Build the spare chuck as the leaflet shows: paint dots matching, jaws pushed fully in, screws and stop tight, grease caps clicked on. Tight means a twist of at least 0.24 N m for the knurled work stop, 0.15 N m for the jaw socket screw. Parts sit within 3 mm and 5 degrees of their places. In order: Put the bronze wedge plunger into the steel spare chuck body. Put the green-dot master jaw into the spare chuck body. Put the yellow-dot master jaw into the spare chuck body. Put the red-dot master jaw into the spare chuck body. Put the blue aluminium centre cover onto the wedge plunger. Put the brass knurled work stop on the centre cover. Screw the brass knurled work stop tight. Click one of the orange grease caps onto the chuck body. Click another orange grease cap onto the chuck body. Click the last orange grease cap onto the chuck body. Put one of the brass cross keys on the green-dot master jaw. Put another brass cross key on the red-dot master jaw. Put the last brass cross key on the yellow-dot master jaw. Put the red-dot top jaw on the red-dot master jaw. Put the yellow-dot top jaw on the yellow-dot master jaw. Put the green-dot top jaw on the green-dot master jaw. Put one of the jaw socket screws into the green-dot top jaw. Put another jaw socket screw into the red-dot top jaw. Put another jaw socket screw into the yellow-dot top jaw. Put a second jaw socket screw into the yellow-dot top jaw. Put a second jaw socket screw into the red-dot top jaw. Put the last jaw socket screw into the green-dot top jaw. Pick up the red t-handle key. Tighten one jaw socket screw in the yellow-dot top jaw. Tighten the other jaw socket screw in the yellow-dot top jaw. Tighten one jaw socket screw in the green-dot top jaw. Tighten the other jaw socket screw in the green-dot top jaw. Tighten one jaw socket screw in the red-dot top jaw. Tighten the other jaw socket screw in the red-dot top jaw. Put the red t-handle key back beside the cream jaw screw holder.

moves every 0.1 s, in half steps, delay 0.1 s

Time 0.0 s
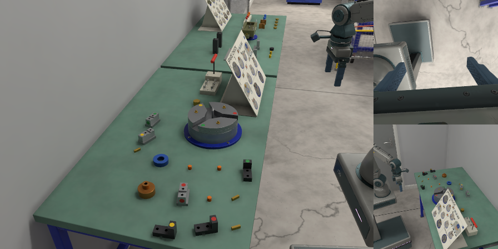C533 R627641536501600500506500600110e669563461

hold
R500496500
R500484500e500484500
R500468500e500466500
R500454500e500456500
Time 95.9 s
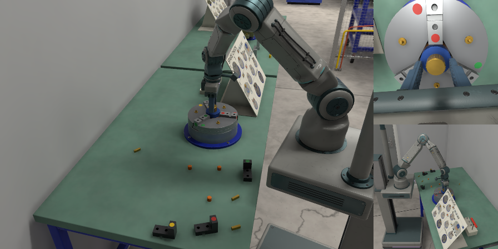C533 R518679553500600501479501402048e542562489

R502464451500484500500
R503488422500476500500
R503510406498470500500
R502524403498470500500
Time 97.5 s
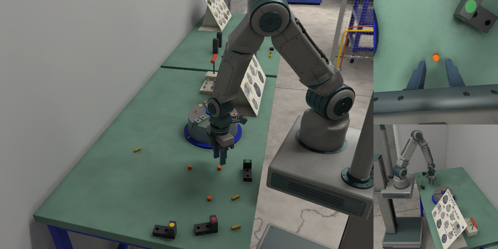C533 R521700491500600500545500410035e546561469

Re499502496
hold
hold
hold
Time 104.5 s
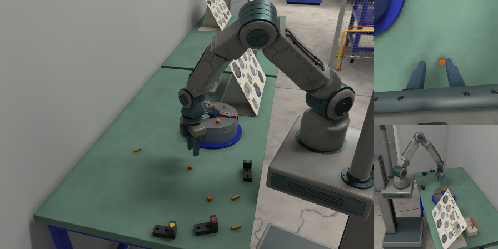C533 R496695497500600500545500411035e541567465

R486530482
R497520495
hold
hold
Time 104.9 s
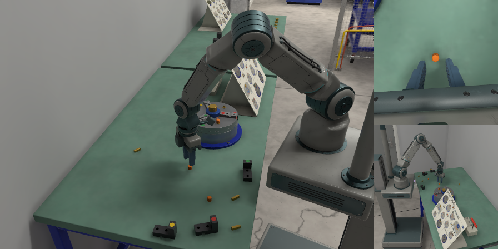C533 R493701493500600500545500411035e537572462

hold
hold
R500508500
R502518500
R502528500
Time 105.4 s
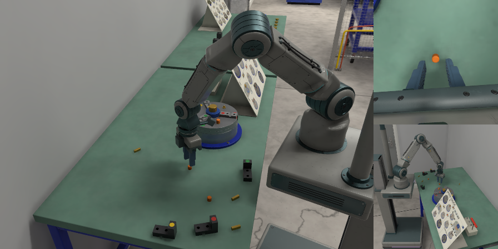C533 R494702493500600500545500411035e536572462

R502534500
R500530500
R500520500
R500510502
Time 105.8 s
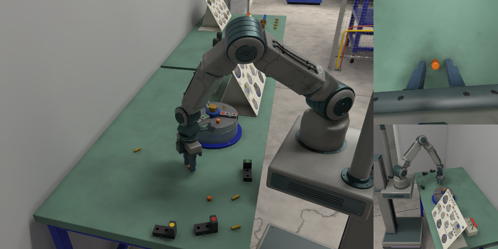C533 R494708493500600500545500411035e533576463

hold
R500500500
R500498498500500500465
hold
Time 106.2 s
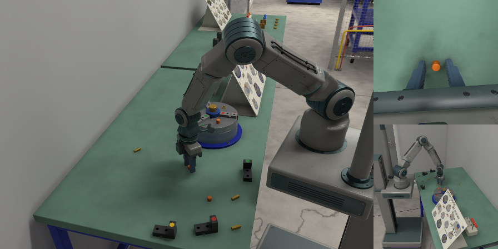C533 R494709493500600500545500411030e532577464

R500500500
hold
R500498500
R500488500
R501476504
R503460519
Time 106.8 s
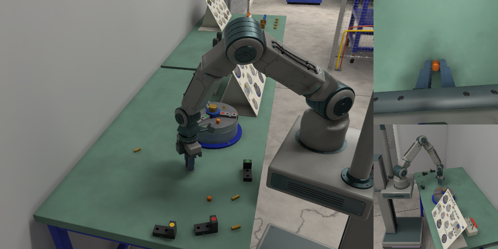C533 R494708493500600500545500411014e533576463

R507446539
R509442562
R511444579500502500500
R511446585
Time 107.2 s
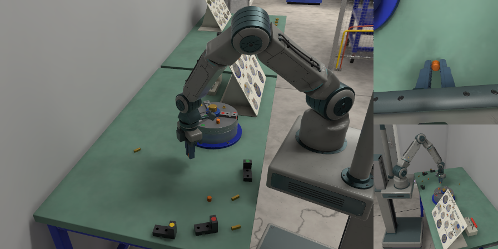C533 R495696503500600500545500410014e538568469

R511446585
R511448585
R511452587
R512462592
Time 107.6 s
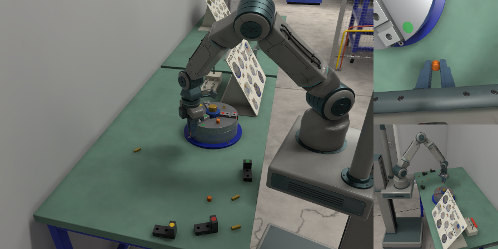C533 R497684522500600500544500410014e541564478

R513474594
R512488598
R512498598
R512504592
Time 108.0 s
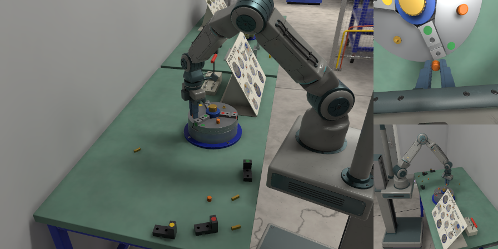C533 R499680540500600500544500410014e540564487

R513506580
R508510551500502500500
R504514526
R499510510
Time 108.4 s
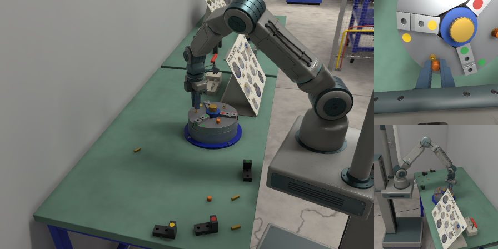C533 R501681558500600499543499410014e536569499

hold
R500500500
hold
hold
R500506498
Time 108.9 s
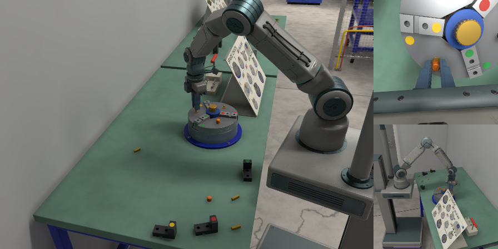C533 R501682558500600500543500410014e536569499

R500512498
R500516498
R500518498e490510498
R500516500
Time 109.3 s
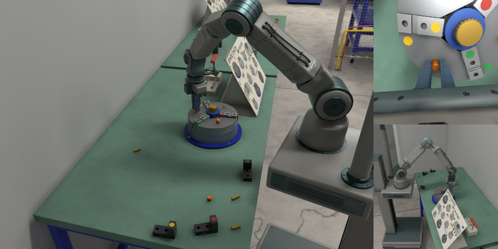C533 R501685558500600499543499410014e535571499

R500514500
R500514498
hold
R500510498
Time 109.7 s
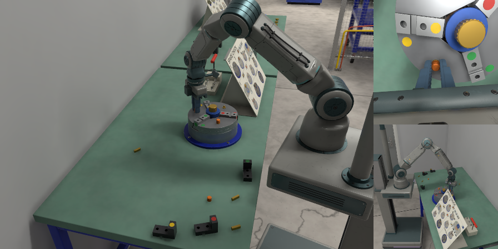C533 R501686558500600500543500410014e534571499

R500506498
R500500498
R500496500
hold
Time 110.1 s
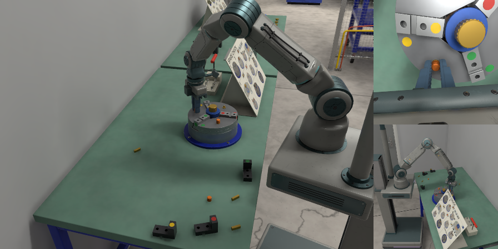C533 R501686558500600500543500410014e535571499

hold
R500496500500500500516
hold
hold
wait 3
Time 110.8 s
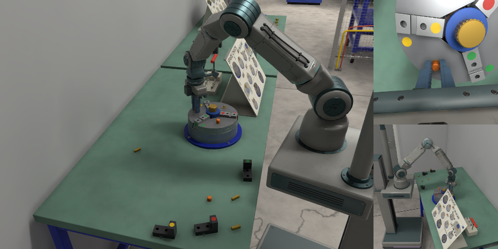C533 R501686558500600500543499410017e535571499

hold
hold
R500494498
R500482498
R502470486500498500505
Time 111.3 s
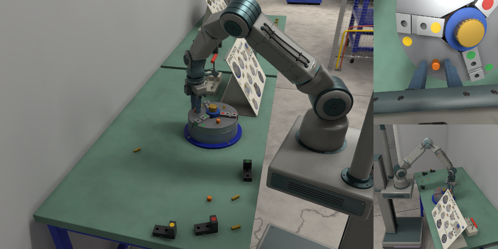C533 R501685558500600500543499410030e535571499

R503466466500496500500
R506474437500492500500
R508490413500490500500
R507504399500490500500
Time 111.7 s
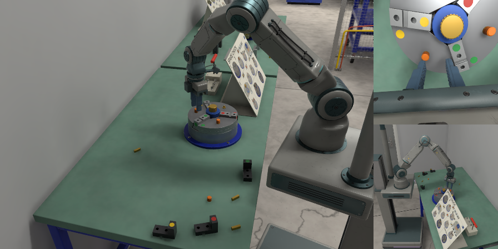C533 R502678548500600500547500412035e541563490

R508508395500488500500
R508510395500488500500
R508512397500488500500
R508518397500488500500
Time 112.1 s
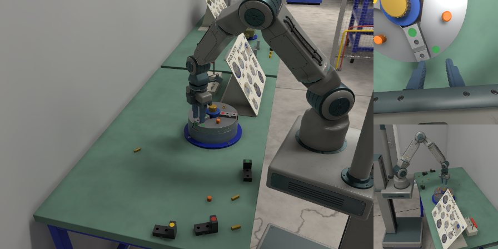C533 R504680528500600500554500416035e546559481

R507522399500488500500
R507522399500488500500
R507524399498490500500
R507524399498490500500
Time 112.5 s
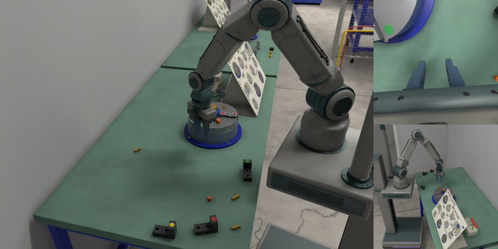C533 R506685503499600500562501422035e551557469

R507524399500488500500
R507524399500488500500
R508526397500488500500
R507526399500488500500
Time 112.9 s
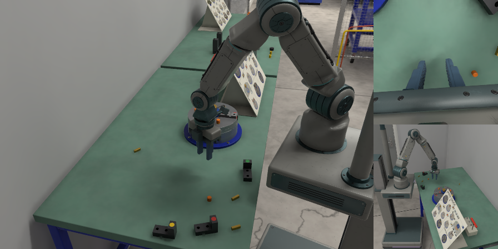C533 R508689483500600500568500426035e552558461

R507524399500488500500
R506524403498490500500
R506524411498490500500
R504526437500492500500
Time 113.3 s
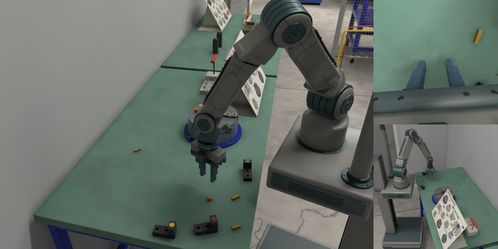C533 R510695461500600500574500432035e554561450

R502528469
R500522492
hold
hold
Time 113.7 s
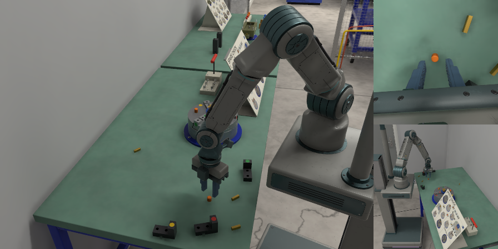C533 R510701452500600500576500435035e553565444

hold
hold
R500508500
R500516500
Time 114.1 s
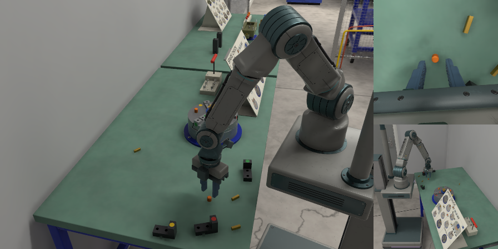C533 R510701453500600500576500435035e552566445

R500528502
R500534502
R500528500e480520499
R500520500498500500500e486514498
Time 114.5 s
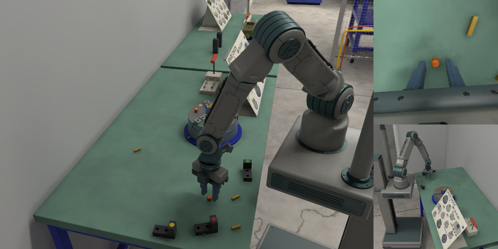C533 R510707453500600500576500435035e548570444

R500510500e492508500
Re498502501
hold
R500500500500500500465
